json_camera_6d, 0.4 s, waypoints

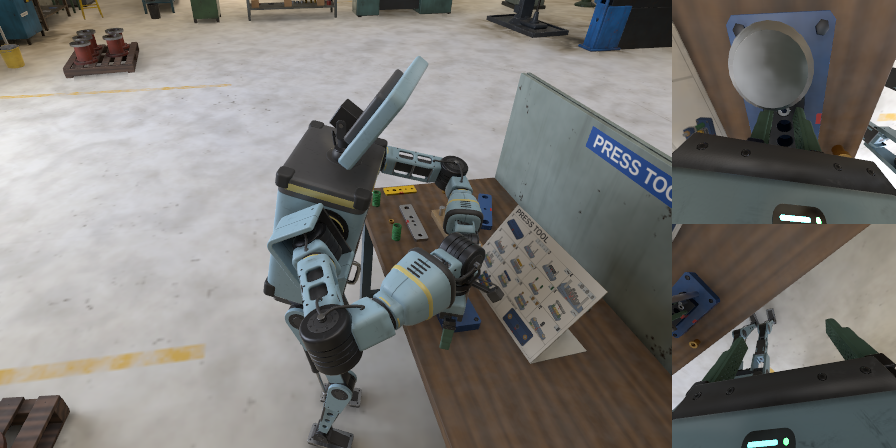R 252 227 984, 1 80 60, -23 59 -78, 110. L 384 228 1406, 0 80 60, -99 -6 9, 27. Base. Camera 1087, 0 -80 -60
{"right": {"position": [0.252, 0.227, 0.984], "rotation": [0.974, 0.131, -0.186, -0.227, 0.587, -0.777], "gripper": 0.110}, "left": {"position": [0.384, 0.228, 1.406], "rotation": [-0.108, 0.596, -0.796, -0.994, -0.063, 0.088], "gripper": 0.027}, "base": [0.000, 0.000, 0.000]}

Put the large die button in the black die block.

{"right": {"position": [0.252, 0.227, 0.984], "rotation": [0.974, 0.132, -0.186, -0.228, 0.588, -0.777], "gripper": 0.110}, "left": {"position": [0.384, 0.154, 1.351], "rotation": [-0.412, 0.545, -0.731, -0.911, -0.241, 0.334], "gripper": 0.043}, "base": [0.000, 0.000, 0.000]}
